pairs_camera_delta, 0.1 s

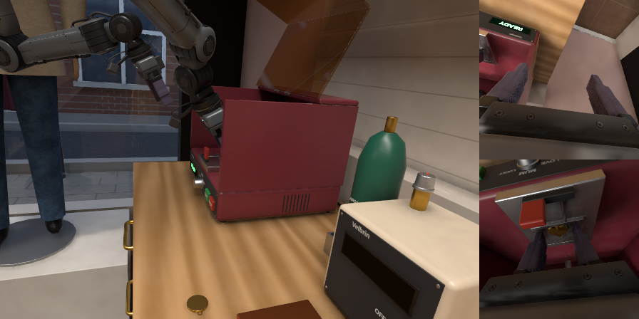R -27 -17 758, 37 83 41, -31 -31 90, 43. L -229 -182 880, 35 81 47, -44 -30 84, 94. Base. Camera 1220, 9 -95 -30

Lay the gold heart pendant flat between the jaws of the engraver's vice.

R: position x=-1 y=+0 z=+0 rotation rx=+0.1 ry=-0.1 rz=+0.1 grip=+1 | L: position x=+0 y=+0 z=+0 | base forward=+0 left=+0 turn_left=+0.0
